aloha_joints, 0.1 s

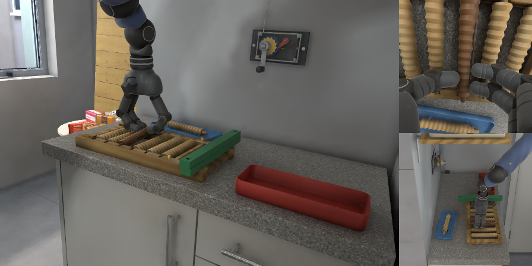R joints 143 -1 -117 111 -41 34 72, 570 221 39, 8 7 -99, -72 69 0, 16, tips 0 -21 159, 15 18 160, -15 17 160. Torso joints 452. Base. Camera 429 -601 291, 33 90 -29, 94 -33 7
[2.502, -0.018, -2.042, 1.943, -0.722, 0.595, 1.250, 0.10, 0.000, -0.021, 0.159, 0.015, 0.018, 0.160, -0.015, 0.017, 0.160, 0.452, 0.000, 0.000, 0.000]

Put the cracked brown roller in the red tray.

[2.512, -0.013, -2.034, 1.936, -0.729, 0.614, 1.246, 0.00, 0.000, -0.002, 0.148, 0.015, 0.003, 0.153, -0.015, 0.003, 0.153, 0.452, 0.000, 0.000, 0.000]
